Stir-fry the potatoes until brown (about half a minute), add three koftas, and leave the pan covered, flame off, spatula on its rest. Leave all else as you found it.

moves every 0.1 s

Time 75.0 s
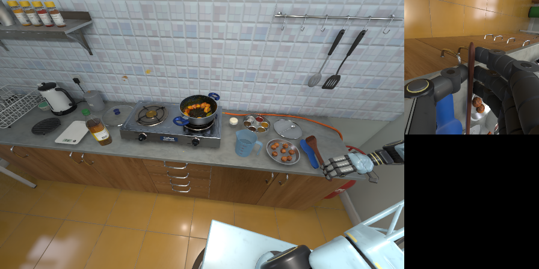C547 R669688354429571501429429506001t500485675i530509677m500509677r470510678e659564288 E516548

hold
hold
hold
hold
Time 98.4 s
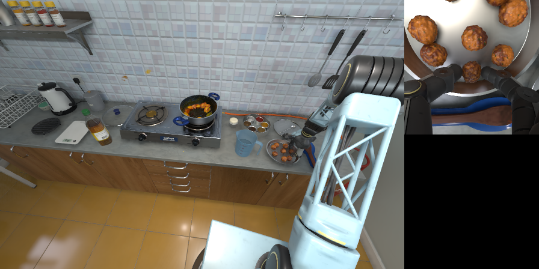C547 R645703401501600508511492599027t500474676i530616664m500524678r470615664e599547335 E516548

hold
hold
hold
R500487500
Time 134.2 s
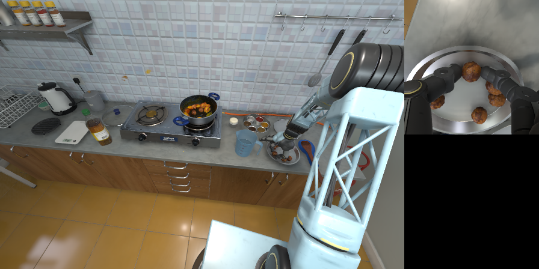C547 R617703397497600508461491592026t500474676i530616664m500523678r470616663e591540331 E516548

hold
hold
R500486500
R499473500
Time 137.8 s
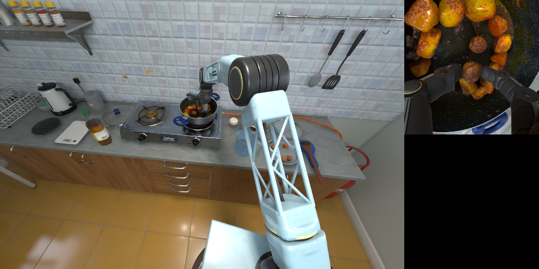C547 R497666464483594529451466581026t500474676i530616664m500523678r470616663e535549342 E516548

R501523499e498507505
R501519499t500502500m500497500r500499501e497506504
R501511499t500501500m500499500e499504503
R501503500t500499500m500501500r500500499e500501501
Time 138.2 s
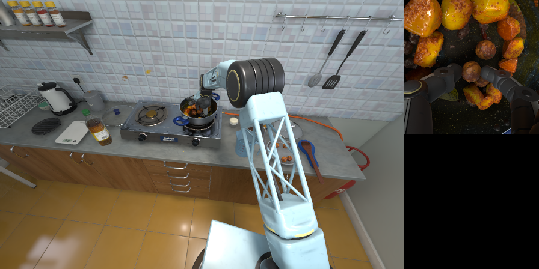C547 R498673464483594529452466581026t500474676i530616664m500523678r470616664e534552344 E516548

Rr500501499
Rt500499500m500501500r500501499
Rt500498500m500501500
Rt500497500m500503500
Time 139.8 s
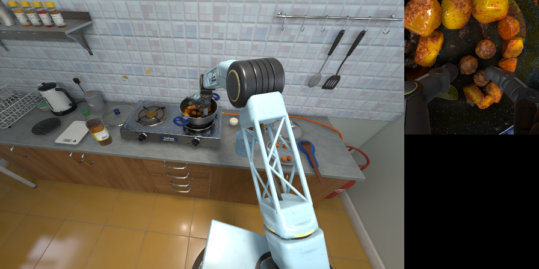C547 R497672464483594529452466581041t500467676i530623658m500531679r470625657e534552345 E516548

hold
hold
hold
Ri500502498
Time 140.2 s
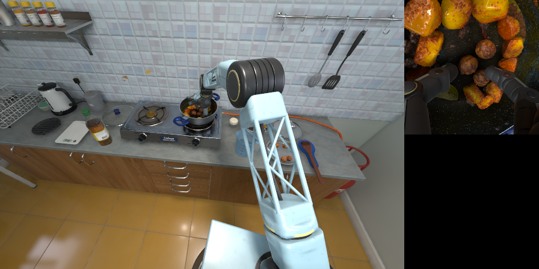C547 R497672464483594529452466581041t500467676i530623658m500531679r470625657e534552345 E516548

hold
hold
hold
hold
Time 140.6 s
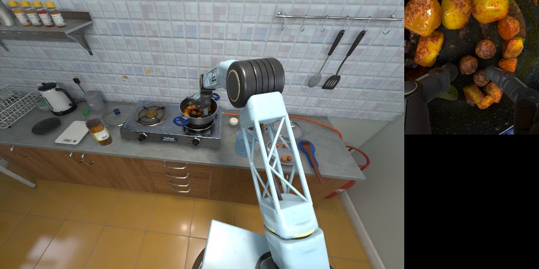C547 R497672464483594529452466581041t500467676i530623659m500531679r470625657e534552345 E516548

hold
hold
hold
hold
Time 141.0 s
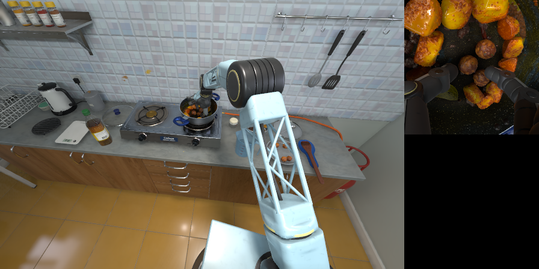C547 R497672464483594529452466581041t500467676i530623659m500531679r470625657e534552345 E516548

R500488500
R500475500
R500462499
R500456499
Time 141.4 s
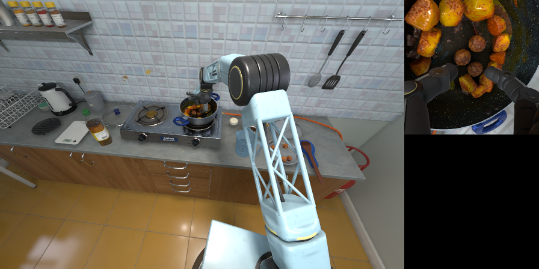C547 R497661464483594530452466581041t500466676i530623659m500531679r470625657e534549342 E516548

R500452500
R501452500
R501453500
R500457500
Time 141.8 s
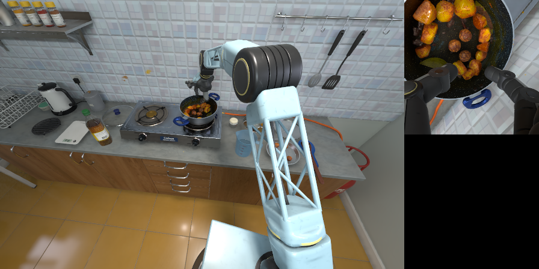C547 R497641464483594530452466581041t500466676i530623659m500531679r470625657e536542336 E516548

R500464500
R500474500
R500486500
hold
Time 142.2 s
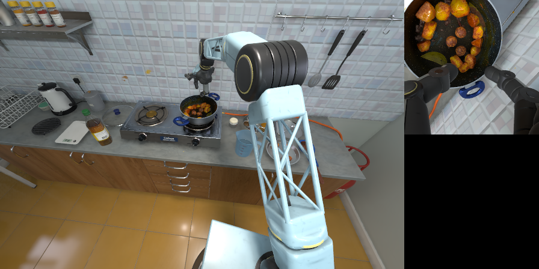C547 R497631464483594529452466581041t500466676i530623659m500531679r470625657e536539334 E516548

hold
hold
hold
hold
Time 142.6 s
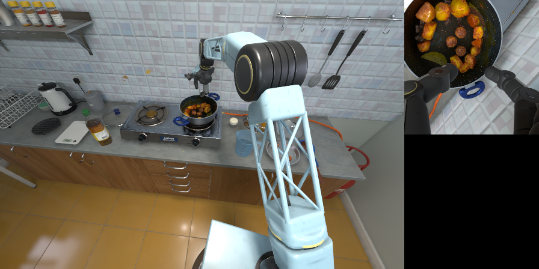C547 R497631464483594529452466581041t500466676i530623659m500531679r470625657e536540334 E516548

hold
hold
hold
hold
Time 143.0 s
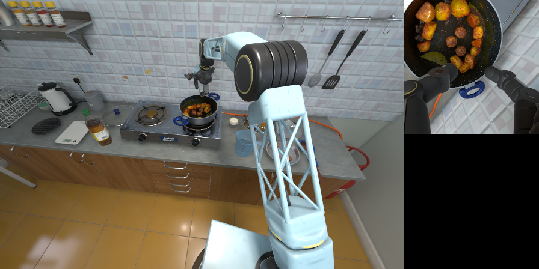C547 R497631464483594529452466581041t500466676i530623659m500531679r470625657e536540334 E516548

hold
Rt500495502i500500499m500505501r500497502
Rt500479505i500492506m500521504r500488509
Rt500462505i500484512m500539504r500477516
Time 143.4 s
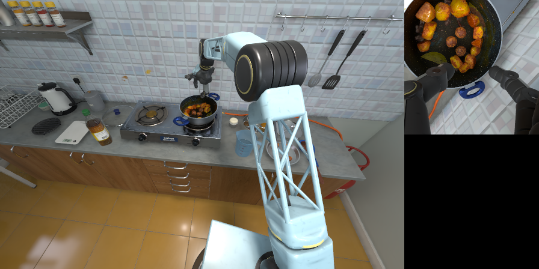C547 R497631464483594529452466581065t500456680i530615665m500543682r470617663e536540334 E516548

Rt500450499i500476514m500544500r500472517
Ri500484508m500539495r500477512
Ri500492503m500523495r500487506
Rt500486495m500512497
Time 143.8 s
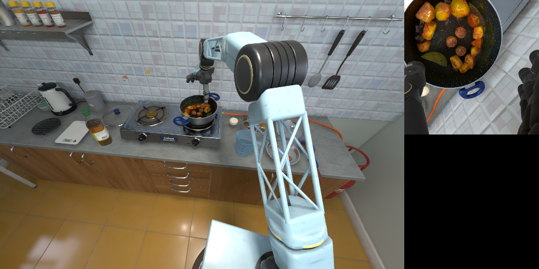C547 R497631464483594529452466581151t500413678i530594677m500588679r470592677e536540334 E516548

Rt500492497i500497500
Rt500495498
Rt500498499
hold
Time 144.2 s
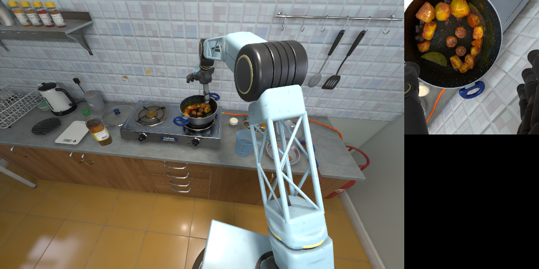C547 R497631464483594529452466581152t500407676i530590678m500591678r470591678e536540334 E516548

hold
B499500501
B497500506
B494500514
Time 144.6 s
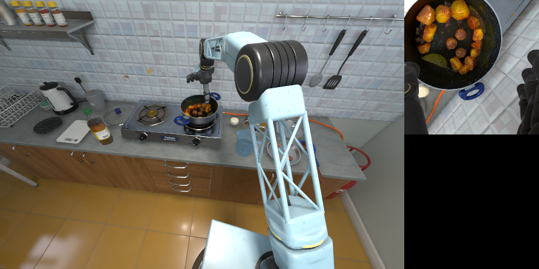C548 R497632464483594529452466581152t500407676i530590678m500591678r470591678e537540334 E516548

B491500523
B487500530
R499499499 B484499538
R499499499 B480499545
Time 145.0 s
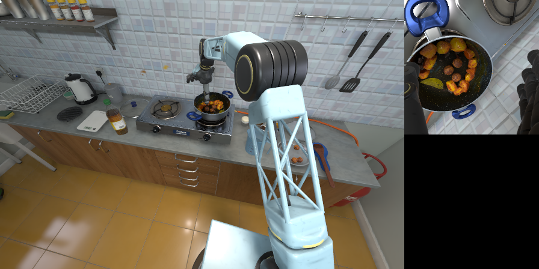C547 R497631464483594529452466581152t500407676i530590678m500591678r470591678e538540335 E516548

B478499551
R499500499 B475499556
R499499499500499500500 B473498562
B470498567
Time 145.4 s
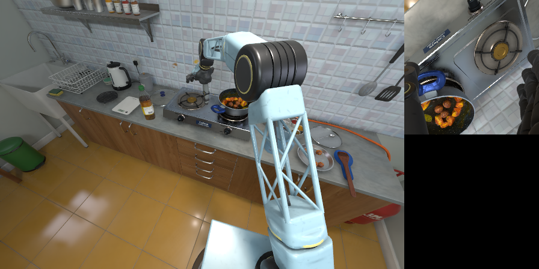C547 R497631464482594529451466580152t500407676i530590678m500591678r470591678e539540336 E516548

R499499499 B469498570
B467498573
B466498577
R499500499 B465497579
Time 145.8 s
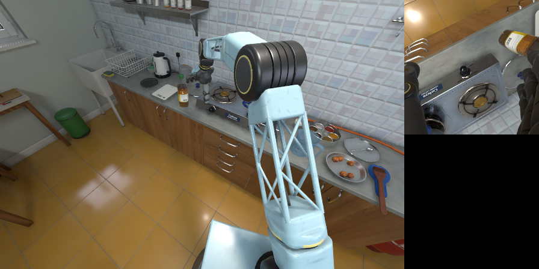C547 R497632464483594529451466580152t500407676i530590678m500591678r470591678e540540336 E516548

B465497581
B465497580
B465497578
B466497577
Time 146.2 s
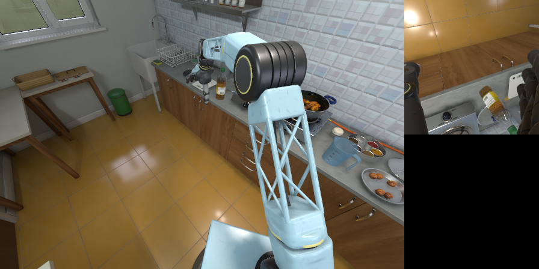C547 R497632464483594529451466580152t500407676i530590678m500591678r470591678e540540336 E516548

B467497575
B468497572
B469498567
B472498563
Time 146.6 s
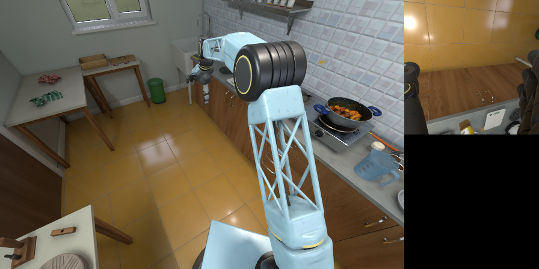C547 R497632464483594529451466580152t500407676i530590678m500591678r470591678e539540336 E516548

R502499500 B474498559
R501500500 B476498554
B479498547
B482499540
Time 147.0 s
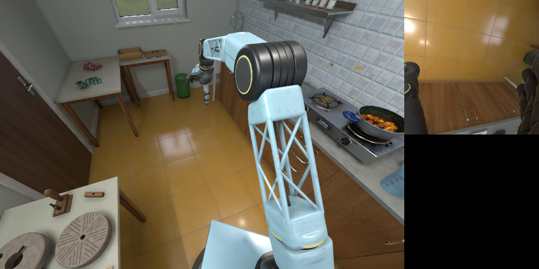C547 R497631464483594529451466580152t500407676i530590678m500591678r470591678e538540335 E516548

R502500501 B486499533
R502500501 B489499527
B492499521
R501500500 B495499512
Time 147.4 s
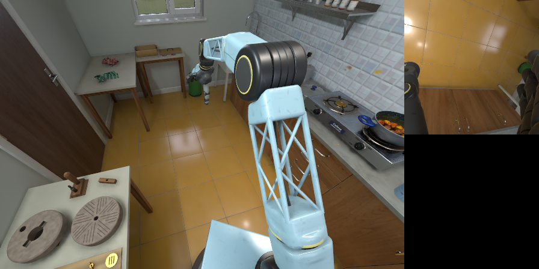C547 R497631464483594529451466580152t500407676i530590678m500591678r470591678e537540335 E516548

R503500500
R503500501 B504499503
B511499504
B517499507
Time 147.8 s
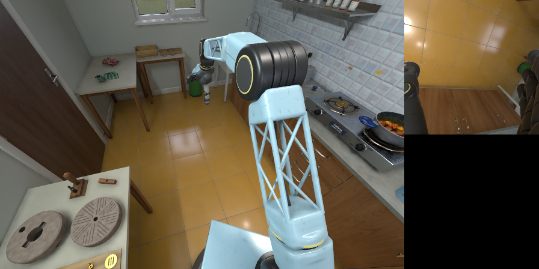C547 R497631464483594529451466580152t500407676i530590678m500591678r470591678e536540333 E516548

B523500511
B528500513
B534500514
R501500501500501500500 B539500515
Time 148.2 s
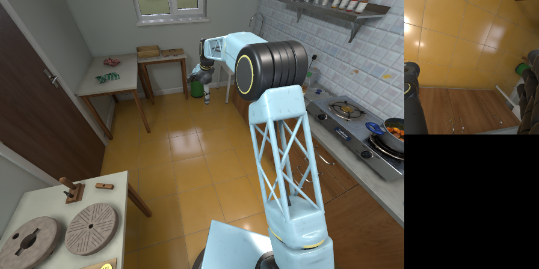C547 R497631464483594529451466580152t500407676i530590678m500591678r470591678e536540332 E516548

B545501517
R500500500 B549501518
B554501518
B558502518
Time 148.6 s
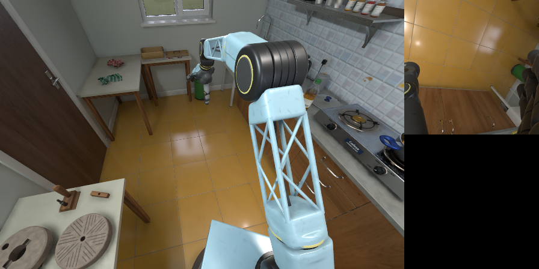C547 R498631464483594529452466581152t500407676i530590678m500591678r470591678e536540331 E516548

B562502520
B565502519
B568502518
B571502518
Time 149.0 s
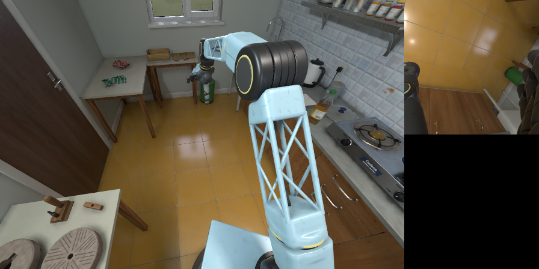C547 R497631464483594529452466581152t500407676i530590678m500591678r470591678e536540331 E516548

B573502517
B575502517
B575502517
R500500500 B576502517
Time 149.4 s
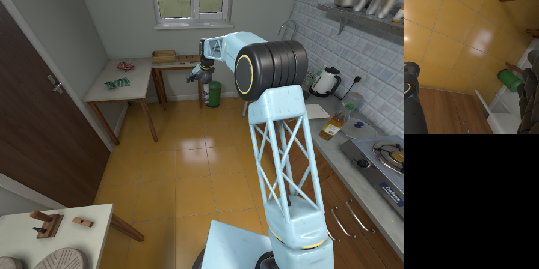C547 R497631464483594529452466581152t500407676i530590678m500591678r470591678e536540330 E516548

B575502517
B575502516
B574502516
B573502516
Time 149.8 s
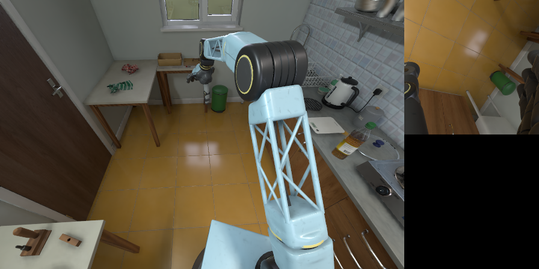C547 R497631464483594529452466581152t500407676i530590678m500591678r470591678e536540330 E516548

B571502515
B568501514
B565501513
B561501514
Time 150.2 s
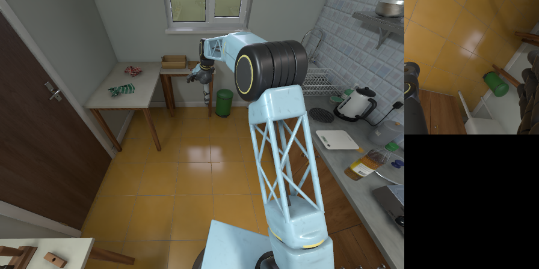C547 R497632464483594529452466581152t500407676i530590678m500591678r470591678e536540331 E516548

B558501514
B554501512
B549501511
B544501510
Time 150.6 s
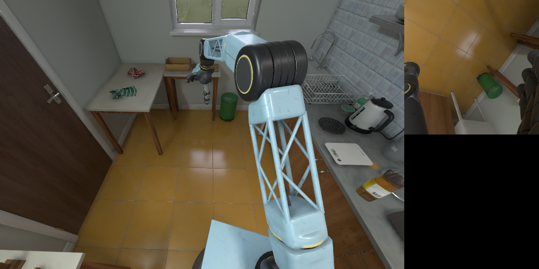C548 R497632464483594529451466581152t500407676i530590678m500591678r470591678e536540332 E516548

B539501508
B534501506
B528500505
B522500504
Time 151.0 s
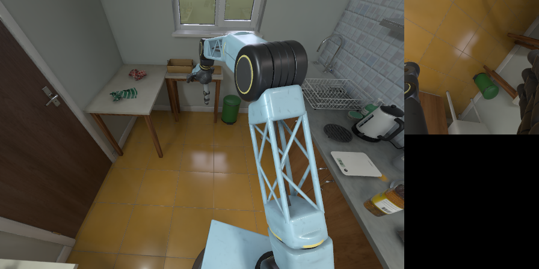C548 R497632464483594529451466581152t500407676i530590678m500591678r470591678e536540333 E516548

B516500504
B510500504
hold
B501500497
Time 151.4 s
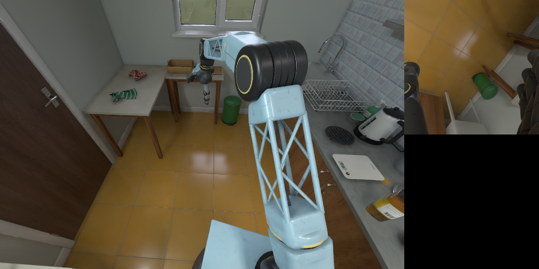C547 R497632464483594529451466581152t500407676i530590678m500591678r470591678e536540334 E516548

B500500488
B500500478
B500500468
R502499500 B500500458
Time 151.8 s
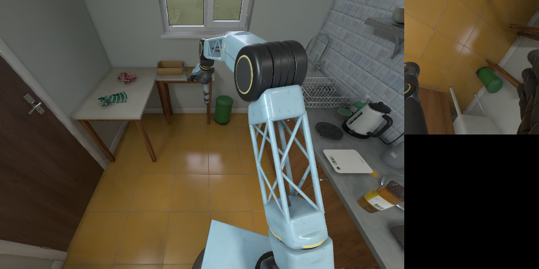C547 R498631464483594529451466581152t500407676i530590678m500591678r470591678e535540334 E516548

B500500450
R503500500 B500500443
B500500436
B500500430
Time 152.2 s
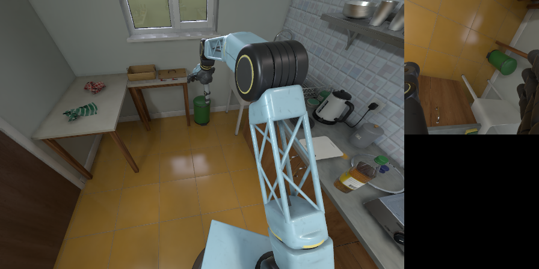C547 R498632464483594529451466581152t500407676i530590678m500591678r470591678e534540334 E516548

B500500426
R501499500 B500500424
R501499500 B500500423
R501500500 B500500422
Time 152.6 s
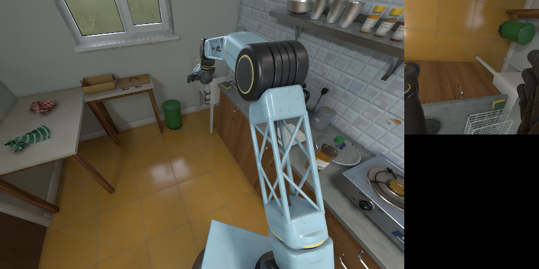C547 R498631464483594529452466581152t500407676i530590678m500591678r470591678e534540334 E516548

B500500423
B500500425
B500500429
B500500434
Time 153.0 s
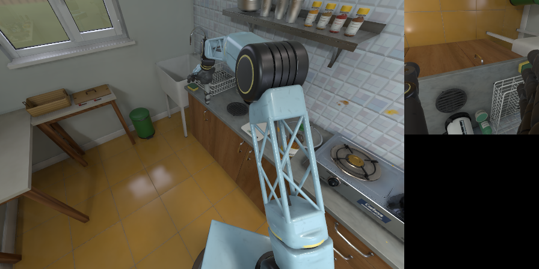C547 R498632464483594529452466581152t500407676i530590678m500591678r470591678e534540334 E516548

B500500440
R499499499 B500500447
B500500455
B501500464
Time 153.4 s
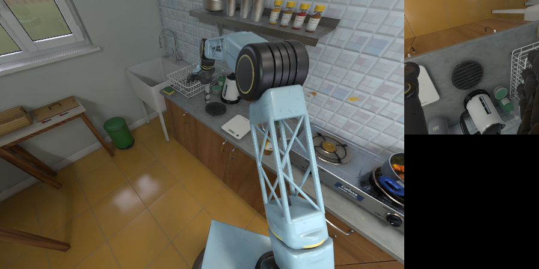C547 R498631464483594529452466581152t500407676i530590678m500591678r470591678e535540334 E516548

R499500500 B501500473
R498500500 B500500482
R497500499
hold
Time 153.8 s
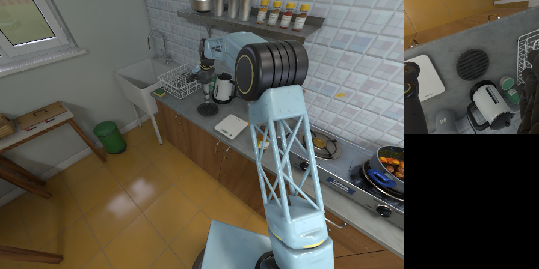C547 R497631464482594529452466581152t500407676i530590678m500591678r470591678e537540334 E516548

hold
hold
hold
hold
hold
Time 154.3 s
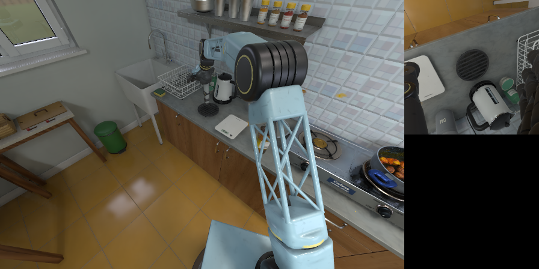C547 R497631464483594529452466581152t500407676i530590678m500591678r470591678e536540334 E516548

hold
hold
hold
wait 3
E495500
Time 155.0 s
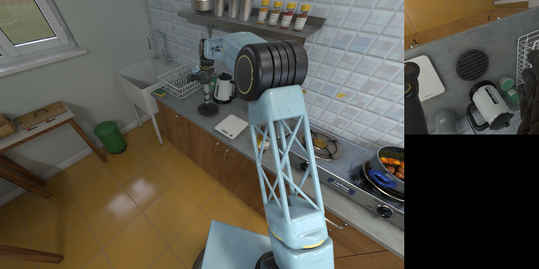C547 R497631464483594529452466581152t500407676i530590678m500591678r470591678e536540334 E516548

E476499
E445497
E410495
E382494
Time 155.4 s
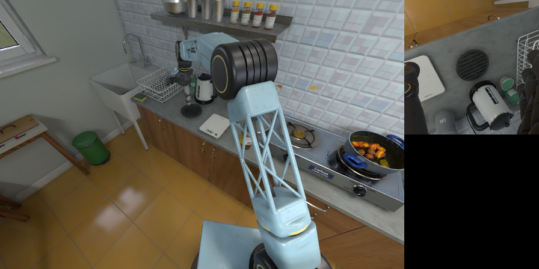C547 R456632459478594526438466571152t500407676i530590678m500591678r470591678e517540339 E505547

E367493
E367493
E383494
E412495
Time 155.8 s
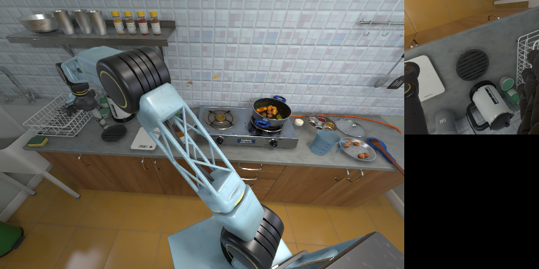C545 R343632401468594510410466527152t500407676i530590678m500591678r470591678e459540331 E474546

hold
hold
hold
hold
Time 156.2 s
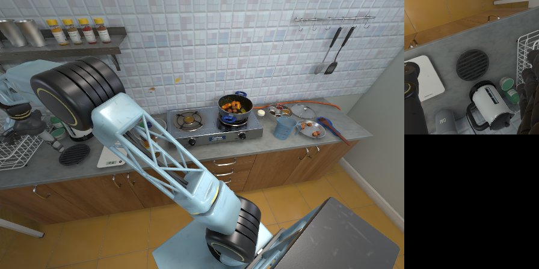C545 R316632371466594504407466511152t500407676i530590678m500591678r470591678e442541322 E464545

hold
hold
hold
hold
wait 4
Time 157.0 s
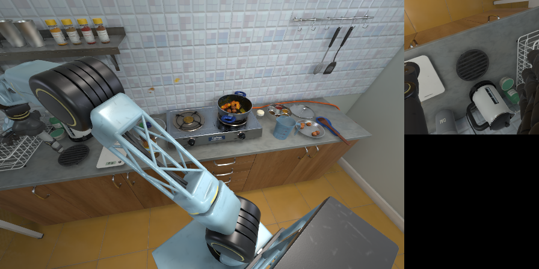C545 R316632370466594504407466511152t500407676i530590678m500591678r470591678e442540322 E464545

hold
hold
hold
hold
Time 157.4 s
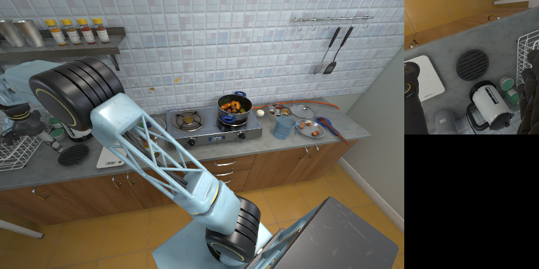C545 R316632370466594504407466511152t500407676i530590678m500591678r470591678e442540322 E464545

hold
hold
hold
hold
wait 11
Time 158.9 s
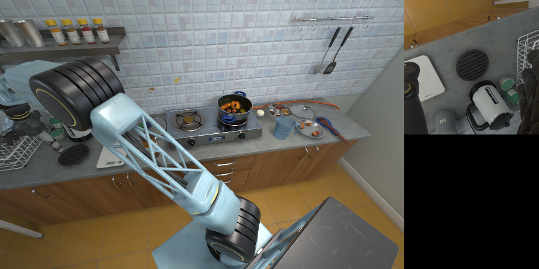C545 R316632370466594504407466511152t500407676i530590678m500591678r470591678e442540322 E464545

hold
hold
hold
hold
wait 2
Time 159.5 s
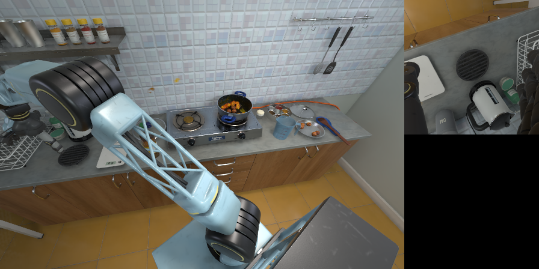C545 R316632370466594504407466511152t500407676i530590678m500591678r470591678e442540322 E464545

hold
hold
hold
hold
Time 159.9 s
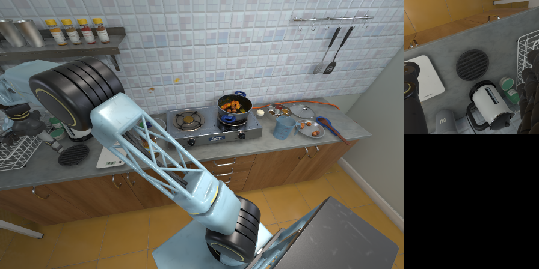C545 R316632370466594504407466511152t500407676i530590678m500591678r470591678e442540322 E464545

hold
hold
hold
hold
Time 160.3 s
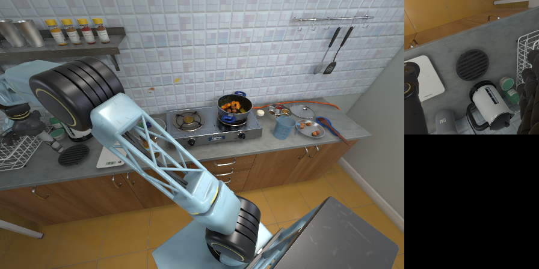C545 R316632370466594504407466511152t500407676i530590678m500591678r470591678e442540322 E464545

hold
hold
hold
hold
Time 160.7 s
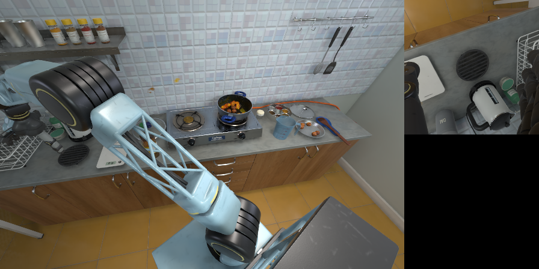C545 R316632370466594504407466511152t500407676i530590678m500591678r470591678e442540322 E464545

hold
hold
hold
hold
